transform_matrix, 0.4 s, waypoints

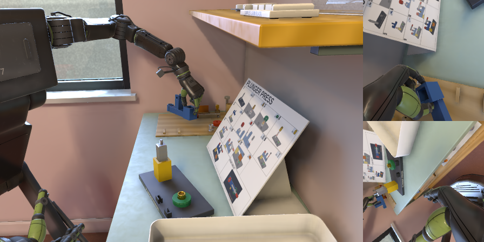R 402 -176 102, -37 91 17, 34 30 -89, 96, tips 15 -12 123, 21 106 124, 4 106 125, -13 107 122, -28 104 102. L 399 521 108, -15 23 -96, -94 28 22, 24, tips 17 -20 125, 20 -73 126, 6 -45 62, -10 -43 56, -22 -42 51. Base. Camera 859 -511 504, -41 83 -37, 90 43 -3
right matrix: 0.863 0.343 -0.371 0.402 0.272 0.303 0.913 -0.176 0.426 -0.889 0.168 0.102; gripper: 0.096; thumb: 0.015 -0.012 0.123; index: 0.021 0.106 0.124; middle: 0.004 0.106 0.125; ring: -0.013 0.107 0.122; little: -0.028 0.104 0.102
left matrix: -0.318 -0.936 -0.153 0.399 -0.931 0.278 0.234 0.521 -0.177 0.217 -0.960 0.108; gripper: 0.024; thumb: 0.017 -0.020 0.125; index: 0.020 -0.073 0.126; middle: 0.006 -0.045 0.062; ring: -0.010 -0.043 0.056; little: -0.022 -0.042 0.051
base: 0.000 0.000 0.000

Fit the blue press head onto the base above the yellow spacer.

right matrix: 0.863 0.344 -0.371 0.402 0.271 0.304 0.913 -0.176 0.427 -0.889 0.169 0.102
left matrix: -0.581 -0.810 -0.083 0.391 -0.797 0.544 0.262 0.489 -0.167 0.218 -0.961 0.128; gripper: 0.008; thumb: 0.022 -0.056 0.112; index: 0.020 -0.038 0.113; middle: 0.007 -0.044 0.063
